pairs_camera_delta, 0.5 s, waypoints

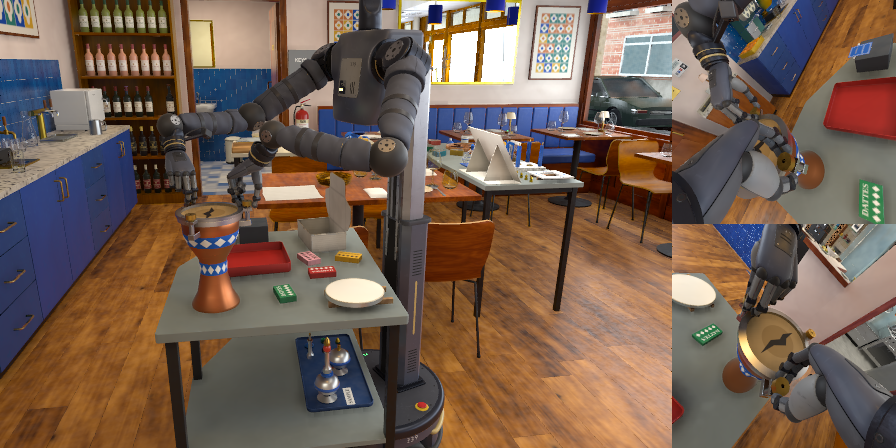R -423 -74 1478, -1 95 30, 47 27 -84, 19, tips 16 30 124, 24 64 125, 7 64 125, -10 42 56, -22 42 51. L -247 -61 1437, 0 96 29, 89 13 -44, 30, tips 15 -24 124, 24 -69 125, 6 -69 125, -9 -40 65, -22 -40 57. Base. Camera 666, 0 -95 -30

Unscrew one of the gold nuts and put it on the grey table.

R: position x=+0 y=-1 z=+0 rotation rx=+0.1 ry=+0.0 rz=+0.1 grip=-15 thumb thumb_x=+1 thumb_y=+18 thumb_z=-6 index index_x=-2 index_y=-10 index_z=-3 middle middle_x=+0 middle_y=-6 middle_z=-2 ring ring_x=+0 ring_y=+0 ring_z=+0 little little_x=+1 little_y=-1 little_z=+1 | L: position x=-1 y=-1 z=+0 rotation rx=+0.4 ry=+47.6 rz=+14.4 grip=-9 thumb thumb_x=+0 thumb_y=-5 thumb_z=+0 index index_x=+0 index_y=+4 index_z=+0 middle middle_x=+1 middle_y=+4 middle_z=+0 ring ring_x=-1 ring_y=+0 ring_z=+1 little little_x=+1 little_y=+1 little_z=+2 | base forward=+0 left=+0 turn_left=+0.0
